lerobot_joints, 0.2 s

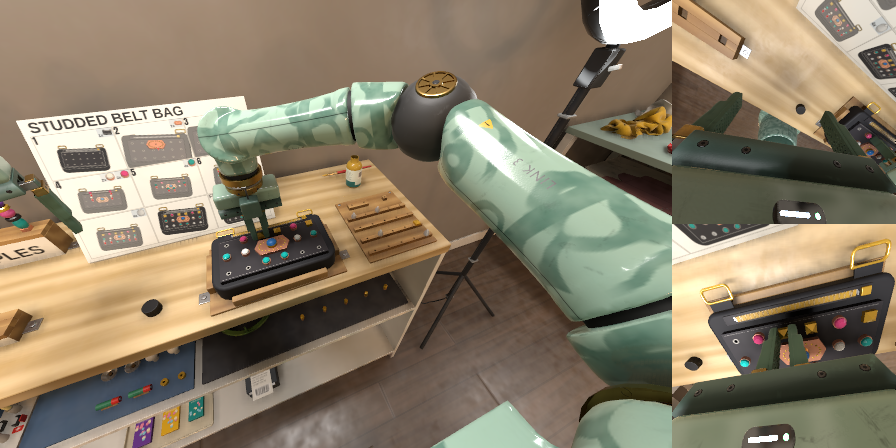R joints 114 4 -110 67 137 -92 86, 574 -10 912, -1 0 -100, -1 -100 0, 13. L joints 104 47 -73 84 143 -139 112, 563 309 1021, 0 0 -100, 35 -94 0, 110. Torso joints 244. Base. Camera 184 -30 1281, 67 -27 -70, -37 -93 0
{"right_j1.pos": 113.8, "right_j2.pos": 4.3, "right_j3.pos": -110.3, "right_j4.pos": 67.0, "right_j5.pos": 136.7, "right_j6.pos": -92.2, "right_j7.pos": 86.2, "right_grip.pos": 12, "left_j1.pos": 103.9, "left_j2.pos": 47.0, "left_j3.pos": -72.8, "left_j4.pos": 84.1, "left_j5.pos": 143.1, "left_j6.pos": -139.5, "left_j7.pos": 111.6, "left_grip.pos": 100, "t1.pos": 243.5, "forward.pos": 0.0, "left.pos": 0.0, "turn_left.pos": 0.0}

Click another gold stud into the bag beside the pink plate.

{"right_j1.pos": 112.6, "right_j2.pos": 4.0, "right_j3.pos": -110.5, "right_j4.pos": 66.2, "right_j5.pos": 135.8, "right_j6.pos": -91.6, "right_j7.pos": 85.6, "right_grip.pos": 6, "left_j1.pos": 103.8, "left_j2.pos": 46.7, "left_j3.pos": -72.7, "left_j4.pos": 83.6, "left_j5.pos": 142.9, "left_j6.pos": -139.5, "left_j7.pos": 111.3, "left_grip.pos": 100, "t1.pos": 243.4, "forward.pos": 0.0, "left.pos": 0.1, "turn_left.pos": 0.0}
